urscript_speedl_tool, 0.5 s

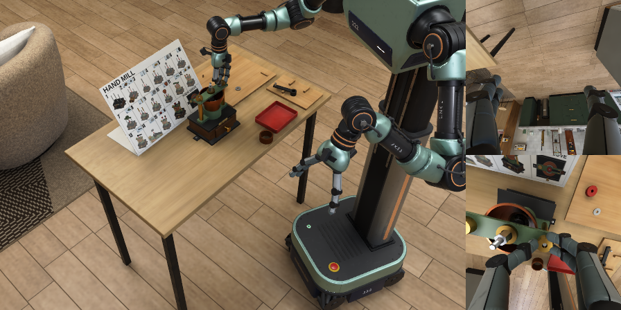R -71 1179 1511, 1 100 0, 42 0 91, 13, tips 0 -16 145, 12 13 146, -12 16 146. L 189 971 786, -38 89 -24, 53 0 -85, 126, tips 0 75 145, 12 -74 147, -12 -74 147. Base. Camera 1382, -2 73 69, 100 2 0

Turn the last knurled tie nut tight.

speedl(in_tool([0.000, -0.001, -0.010, -0.01, 0.00, -0.29]), a=5) # right
rq_move(207) # right
set_thumb([0.000, -0.060, 0.025]) # right
set_index([0.000, 0.050, 0.016]) # right
set_middle([0.000, 0.052, 0.017]) # right
speedl(in_tool([0.000, 0.000, 0.000, 0.00, 0.00, 0.00]), a=5) # left
rq_move(0) # left
set_thumb([0.000, 0.000, 0.000]) # left
set_index([0.000, 0.000, 0.000]) # left
set_middle([0.000, 0.000, 0.000]) # left
set_base([0.000, 0.000, 0.000])
